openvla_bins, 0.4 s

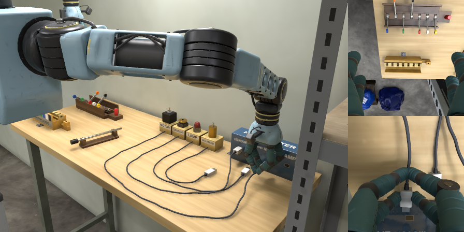R 239 138 863, 0 93 37, -74 -25 63, 0, tips 19 -2 131, 19 7 131, -19 13 130, -19 -13 130. L -398 -301 1269, 0 93 36, 75 24 -61, 112, tips 19 66 131, 19 -66 131, -19 -66 131, -19 66 131. Base. Camera 496, 0 -93 -37

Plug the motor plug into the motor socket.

128 127 130 128 128 128 0 128 128 128 128 128 128 128 128 128 128 128 128 128 128 128 128 128 128 255 128 128 128 128 128 128 128 128 128 128 128 128 128 128 128
